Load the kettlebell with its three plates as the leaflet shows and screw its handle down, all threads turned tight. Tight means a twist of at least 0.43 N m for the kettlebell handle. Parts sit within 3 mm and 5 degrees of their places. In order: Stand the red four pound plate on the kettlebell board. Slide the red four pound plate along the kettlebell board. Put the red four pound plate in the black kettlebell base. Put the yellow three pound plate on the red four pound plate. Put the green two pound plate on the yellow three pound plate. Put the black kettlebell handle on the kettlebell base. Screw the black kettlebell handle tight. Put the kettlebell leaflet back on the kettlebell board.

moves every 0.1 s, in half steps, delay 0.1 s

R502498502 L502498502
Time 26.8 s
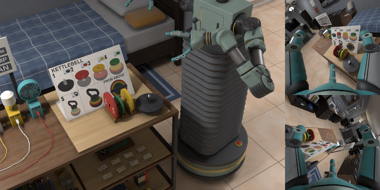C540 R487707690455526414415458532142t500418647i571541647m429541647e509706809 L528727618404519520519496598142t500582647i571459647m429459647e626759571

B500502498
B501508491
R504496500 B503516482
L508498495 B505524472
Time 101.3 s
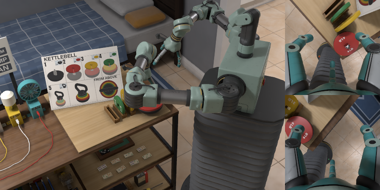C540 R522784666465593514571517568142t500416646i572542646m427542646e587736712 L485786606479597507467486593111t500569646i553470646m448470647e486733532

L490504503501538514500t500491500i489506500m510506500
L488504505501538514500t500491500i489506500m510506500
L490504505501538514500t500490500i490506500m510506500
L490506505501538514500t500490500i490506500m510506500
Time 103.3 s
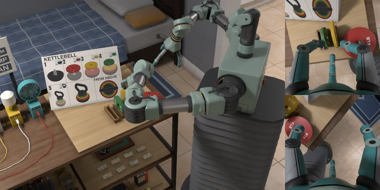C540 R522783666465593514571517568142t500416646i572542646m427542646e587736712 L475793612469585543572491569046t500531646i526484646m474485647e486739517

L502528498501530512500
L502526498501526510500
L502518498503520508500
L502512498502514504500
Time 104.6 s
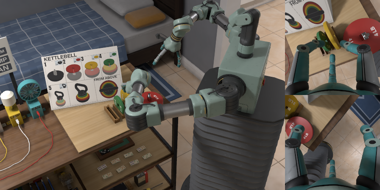C540 R522783666466593514572517567142t500416646i572542646m427542646e587736712 L474800613474582551587497549046t500531646i527484646m473484647e487745512

R500498498485534496500 L482558534
R500496498483538496500 L478562537
R502496500483538494500 L478562539
R502496500485536496500 L480558536
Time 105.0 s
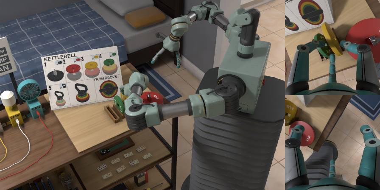C540 R522783666470595512583520552142t500416646i572542646m427542646e586737711 L471809618474582551587497549046t500531646i527484646m473484647e487751518

R502496500488528497500 L485548530
R502498498492520497500 L490534519
L495518509
L498506502
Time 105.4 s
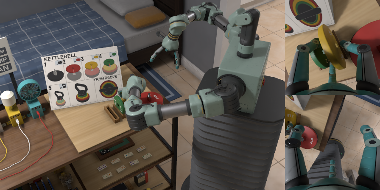C540 R522783666474596510591521537142t500416646i572542646m427542646e585738711 L468817623474582551587497549046t500531646i527484646m473484647e488756524

L500500500
hold
hold
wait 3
R502496496
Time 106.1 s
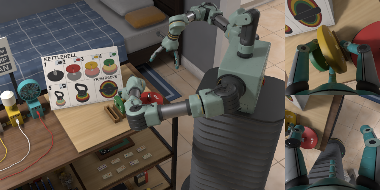C540 R522783666475596509592520534142t500416646i572542646m427542646e585738711 L467819624474582551587497549046t500531646i527484646m473484647e488757525

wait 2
Lt500496500i496503500m505503500
hold
Lt500496500
Lt500496500i496502500m505503500
Lt500496500i496502500m505503500
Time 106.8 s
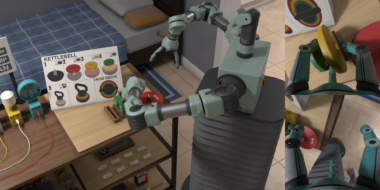C540 R522783666475596509592520534142t500416646i572542646m427542646e584738711 L467819624474582551587497549038t500528646i524487647m477487647e488757525

Lt500496500i496502500m505503500
Lt500496500i496502500m505503500
Lt500496500i496502500m505503500
Lt500496500i496502500m505503500
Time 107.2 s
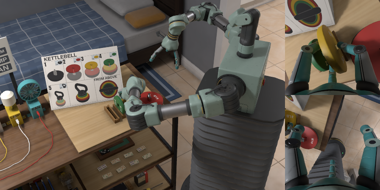C540 R522783666475596509592520534142t500416646i572542646m427542646e584738711 L467819624474582551587497549027t500522646i519489647m483490647e488757525

Lt500496500i496503500m505503499
Lt500496500i496503500m501501499
Lt500496500i496503500
Lt500496500i495503500m499500500
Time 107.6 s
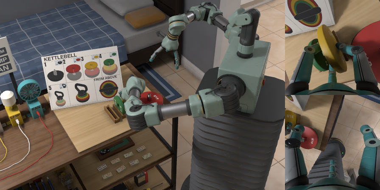C540 R522783666475596509592520534142t500416646i572542646m427542646e584738711 L467819624474582551587497549018t500518646i515491647m487492647e488757525

Lt500501500i495503500
Li495503499
Li494504499
Lt500494498i492506496m507504497
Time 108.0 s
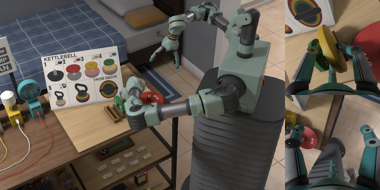C540 R522783666475596509592520534142t500416646i572542646m427542646e584738711 L467819624473582551587498549015t500518647i510493647m487492647e488757525

Lt500482491i480513485m521512487
Lt500473484i470519472m531518475
Lt500472481i472520470m530519472
L504492498t500473482i473518473
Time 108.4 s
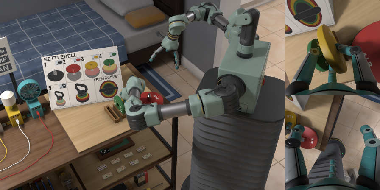C540 R522783666475596509592520534142t500416646i572542646m427542646e584738711 L467820624473582551587498549002t500513645i502496643m492494644e488757525

L504484498t500474483m529518474
L504470498
L502452498
L500428498504502496500
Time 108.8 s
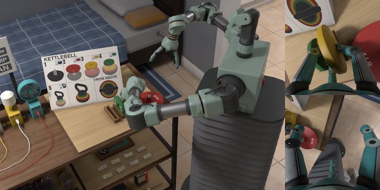C540 R522784666475596509592520534142t500416646i572542646m427542646e584738711 L467819624473582550587498549001t500512645i501496643m492494644e488757525

L498408496507502491500
L495388490512500483500
L491380487517500474500
L490384483521500468500
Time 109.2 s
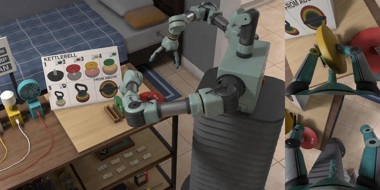C540 R522783666475596509592520534142t500416646i572542646m427542646e585738711 L467806624478582553587491549002t500512645i501496643m492494644e487751523

L494400485524500463500
L506422485526502461500
L519444488526502461500
L529462487526502461500
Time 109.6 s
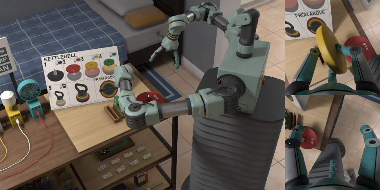C540 R522783666475596509592520534142t500416646i572542646m427542646e585738711 L466791622495577564583467546002t500512645i501496643m492494644e487747516

L535474488524500461500
R501494494 L537478488524500461500
R497490488498504498500 L537482490524500461500m529519473
R490480479495508492500 L539486490526500461500
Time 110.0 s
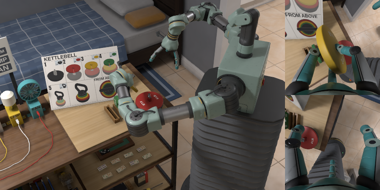C540 R522783665475596509592520534142t500416646i572542646m427542646e584738711 L472788621511567573573444540002t500512644i501496643m492493644e488752511

R482470466493514489500 L537488490526500461500
R473464451492516483500 L539492490526502461500
R467462435490518481500 L539494490526502461500
R460466426492518483500 L539498490524502461500
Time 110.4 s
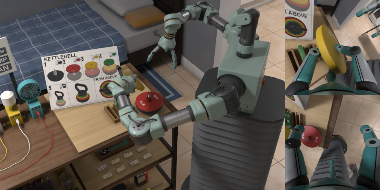C540 R519780661481598507595516527142t500416646i572542646m427542646e578735707 L477787620523554581561427531002t500511644i501495643m492493644e491761507

R457476420493514487500 L539502490524500461500
R455484416495512490500 L539504490524500461500
R455492414495508492500 L541508492526500459500
R454494412495508492500 L541510492526502459500
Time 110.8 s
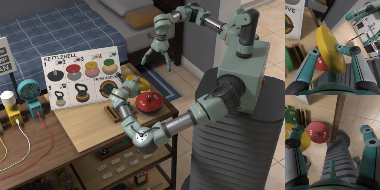C540 R511776647491600504598508517142t500416646i572542646m427542646e564731698 L484788619534534587541411519002t500511644i501495643m492493644e495771504

R454496412497506492500 L542514494526502461500
R455498414497506494500e429508421 L540514494524502463500
R455498414497506494500e435508420 L536512494522500465500
R457498418496506496500 L532508495517500472500
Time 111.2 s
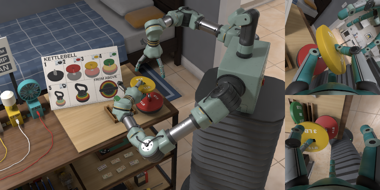C540 R504776634496600503599504514142t500416646i572542646m427542646e551730686 L489791618540516590523403507002t500511644i501495643m492492644e501783503

R462496426496506496500 L524504497514500478500
R470496441498504496500 L518500498
R479496458498504498500 L512496501505502493500
R489498475
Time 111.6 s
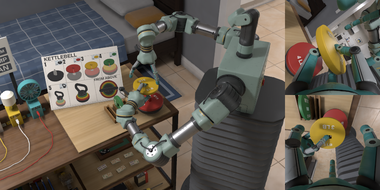C540 R496776620499600501599501510142t500416646i572542646m427542646e543731674 L493793617541502591509400498002t500510644i501495643m492492644e506790503

R497498488498502500500
hold
hold
hold
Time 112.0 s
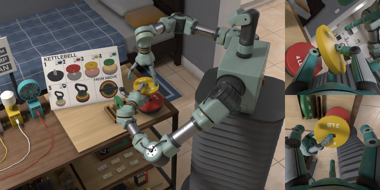C540 R495776618500600500600500509142t500416646i572542646m427542646e541731670 L494793617542501591508400498002t500510644i501495643m492492644e506791503

hold
hold
R506496501
R508496501 L504492502
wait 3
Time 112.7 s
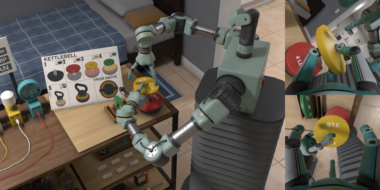C540 R495776618500600500600500509142t500416646i572542646m427542646e541731671 L494793617542501591508400498002t500510644i501495643m492492644e506791503

R504498502
hold
L504492502500500498500
R504502502 L504492502500500496500
R504510502 L504492502499500494500
R504524502 L504492500497500490500
R504536504 L506492499495500488500
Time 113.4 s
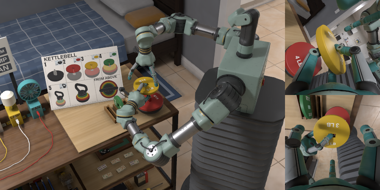C540 R495777618500600500600500509142t500416646i572542646m427542646e541731671 L494793617542501591506400498002t500510644i501495643m492492644e506791503

R504546504 L506492499495500488500
R504550502 L504492502497500490500
R506548501
R506542501 L504492502500500496500
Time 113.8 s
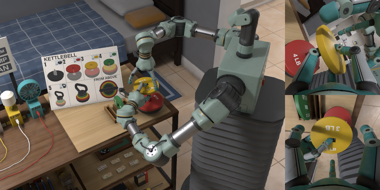C540 R495785618500600500600500509142t500416646i572542646m427542646e541736671 L494793617542501591500400501002t500510644i501495643m492492644e506790503

R504532502
R504522500
R504512500 L504492500
hold
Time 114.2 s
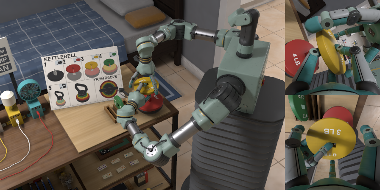C540 R496790619500600500600500509142t500416646i572542646m427542646e541741672 L494793617542501591499400501002t500510644i501495643m492492644e506791503

hold
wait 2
Rt500509501i494496501m508496501
Rt500513501i491495501m511494501
Rt500513501i489493501m511494501
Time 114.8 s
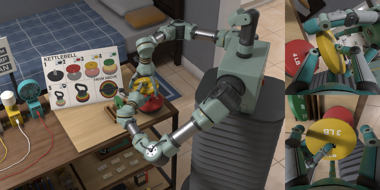C540 R496791618500600500600500509142t500417646i572542646m428542646e542742672 L494793617542501591499400501002t500510644i501495643m492492644e506791503

Rt500506500i490494500m510494500
Rt500503502i493496502m508495502
Rt500517504i478488503m525484503
Rt500533503i461478500m542475500
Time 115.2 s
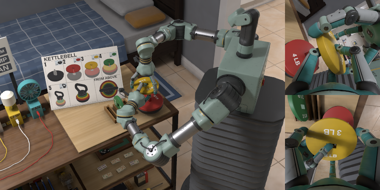C540 R495791618500600500600500509129t500425646i561534647m437537646e541742672 L494793617542501591499400501002t500510644i501495643m492492644e506791503

Rt500537502i457476498m546472498
hold
hold
hold
Ri458476497m545472497
hold
hold
hold
hold
Rm545471497
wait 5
Rm545470497 L504496500t500480486i478517477m526519477
Lt500495495i495507492m510509491
Lt500514502i517494502m489497501
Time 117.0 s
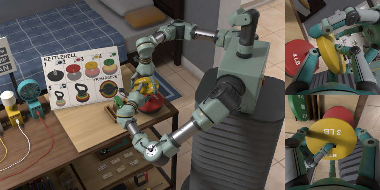C540 R495791618500600500600501509126t500427647i559534648m438536647e541741672 L494793617542501591499400501002t500510644i501495643m492492644e506791503

Lt500521503i525489504m481493503
Lt500522503m481493503
R506492499500498500500 Lt500511501i522492504m484496502
Lt500503500i514497501m489499500
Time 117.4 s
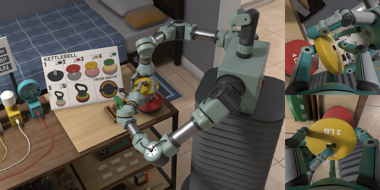C540 R496792619500600500600500509126t500427647i559534648m438535647e542742672 L494792617542500591498400501031t500525646i514485645m482485646e506791503

Lt500499500i511500500m492501500
Ri459475497m545469497 Li501503500m495502500
Li496503500m498503500
Li494502500m501503500
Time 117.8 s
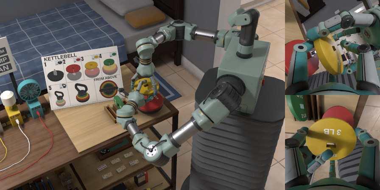C540 R496792619500600500599500510126t500427647i559534648m438535648e541742672 L494792617542500591499400501055t500532646i533482647m468482647e506791503

Lm502503500
Lm503503500
Lm503502500
Lm504502500
L504500502m504502500
L502502500m504502499
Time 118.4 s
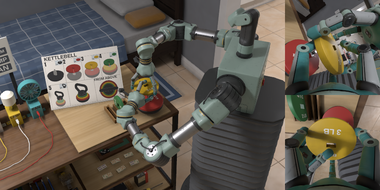C540 R496792619500600500599500510126t500426647i559533649m438535648e542742672 L494793617542500591499400501049t500531646i527484647m470484647e506791503

Ri460475497m545469496 L499508490
L491510473m502500499
L480508446m500499500
L468504423
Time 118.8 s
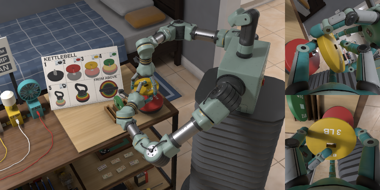C540 R496792619500600500599500510126t500426647i559533649m438535648e541742672 L493794616542500591498400501046t500531646i527484647m474486646e507791502

R504490502500496500500 L460500408498500504500
R504492504500490500500 L458496410495500509500
R507494507500480500500 L461492432492500517500
R509496513500472500500 L464488460487500526500
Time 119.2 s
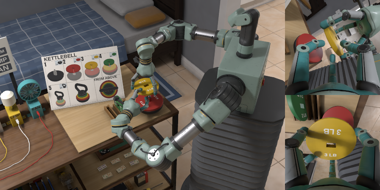C540 R496792619500600500599500511126t500426647i559533649m438535648e542742672 L488795604542501591499400501046t500531646i527484647m474485646e508788494

R512500517500462500500 L468488485482500534500
R512502519500456502500e510504515 L472486499478500539500
R512504519498452502500e507502513 L474488505476500543500
R514504519498452500500e507500513 L475488507476500543500
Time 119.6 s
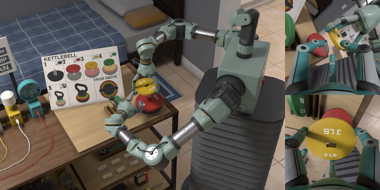C540 R497794621500600501595500530126t500426647i559533649m438535648e543742674 L480794597540517590516402511046t500531646i527484647m474485646e505781491

R512504519500452500500e510496515 L475490507478500543500
R512504517500450500500t499536502i461475497m544468496 L472490505478498543500
R510502515500450502500 L473492507478498543500
R509504511498450500500 L475496507476498543500
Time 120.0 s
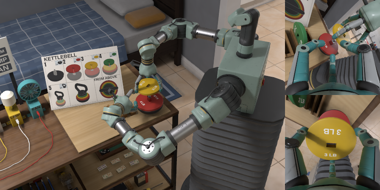C540 R498796624500600500583500556126t500426647i559533649m438535648e545742677 L475794598533537587539411523046t500531646i527484647m474485646e501773492

R509504507500452500500 L475498509476500543500
R504502504500452500500 L477500507476500543500
R504502502500452502500 L475502507477500545500
R504504502498452500500 L475504507479500545500
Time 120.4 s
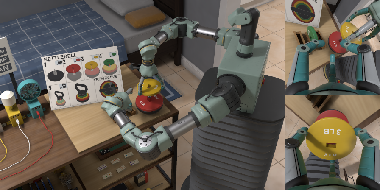C540 R499799625500600500564500577126t500426647i559533649m438535648e546741678 L470795599522554581559426534046t500531646i527484647m474485646e497766493

R504502502498452500500 L475506507478498543500
R504504502500452500500 L477510509478498543500
R504502502500452502500 L477512509476498543500
R504504500500450500500t499536502i462475497m544468496 L477514509476500543500
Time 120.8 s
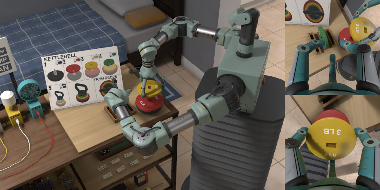C540 R499801625500600500544500590126t500426647i559533649m438535648e546741679 L465796600509566574573445541046t500531646i527484647m474485646e495760494

R504504500498450500500 L475514507476500543500
R504504500500452500500 L475516507476500543500
R504502500498456500500 L477518507478498543500
R504500502500460500500 L479516508480500540500
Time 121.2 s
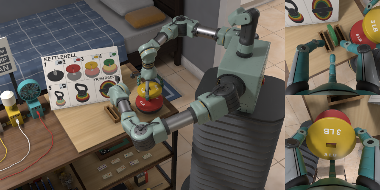C540 R499804625500600500513500599126t500426647i559533649m438535648e546740678 L459800601489576564584473547046t500531646i527484647m474485646e493757497

R504496502500468500500 L485514506483500532500
R504494502500478500500e498506496 L488508505488500523500
hold
L500500502497498506500
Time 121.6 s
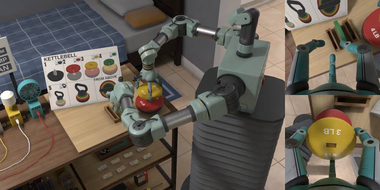C540 R499805625500600500494500600126t500426647i559533649m438535648e545740678 L456803601475579557587493549046t500531646i527484647m474485646e492755501

hold
Rt499536502i463475498m544467496
hold
hold
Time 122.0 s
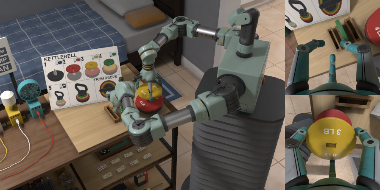C540 R499805625500600500491500600126t500426647i560533649m438535648e546741678 L455804602471579555587498549046t500531646i527484647m474485646e491755501

R500492500
R498496500
R496504502
R498512502
R500518502500500502500
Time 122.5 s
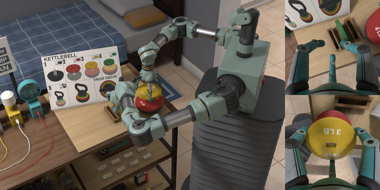C540 R498807625500600500491500600126t500426647i560533649m438535648e545742678 L455804602471579555587497549046t500531646i527484647m474485646e491755501

R502522500
R504524500
R504524500
R504516502t499537502i464476498
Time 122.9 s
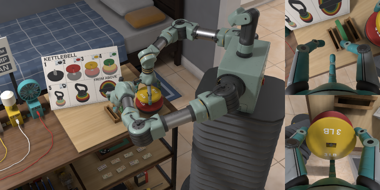C540 R498811625500600500491500600126t500426647i560533649m438535648e545745678 L455804602471579555587497549046t500531646i527484647m474485646e491755501

R502508502
hold
R504494500
hold
